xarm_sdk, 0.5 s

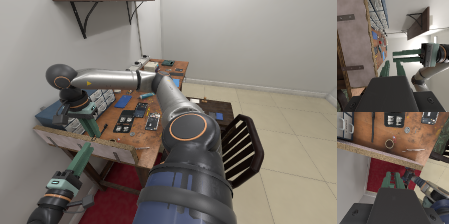R 403 -324 210, 1 0 -100, -98 -18 -1, 13. L 393 -269 198, 17 -98 0, 0 0 100, 18. Camera 60 -82 591, 18 -74 -65, -97 -24 0
right.set_servo_cartesian([403.3, -323.5, 210.5, -179.2, -0.2, -79.9])
right.set_gripper_position(143)
left.set_servo_cartesian([392.8, -268.9, 198.4, 89.8, 0.1, 10.1])
left.set_gripper_position(193)

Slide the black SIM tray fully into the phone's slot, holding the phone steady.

right.set_servo_cartesian([403.4, -324.0, 210.3, -179.2, -0.2, -79.8])
right.set_gripper_position(104)
left.set_servo_cartesian([396.1, -282.8, 198.8, 89.3, -0.5, 10.1])
